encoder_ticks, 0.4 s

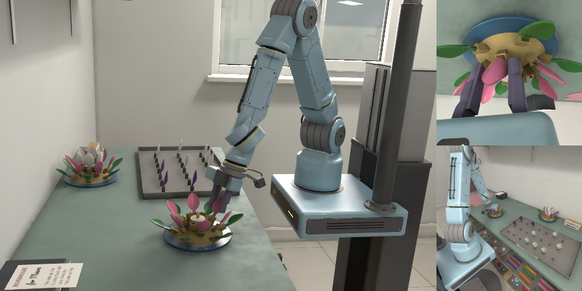R joints -42 29 -6 133 -46 3 49, 410 242 66, 28 11 -95, -52 86 -6, 30. Torso joints 473. Base. Camera 580 1236 508, -15 -95 -27, -99 14 4
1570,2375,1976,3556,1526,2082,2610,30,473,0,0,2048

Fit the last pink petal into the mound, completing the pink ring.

1589,2376,1995,3553,1526,2088,2605,41,473,0,0,2048
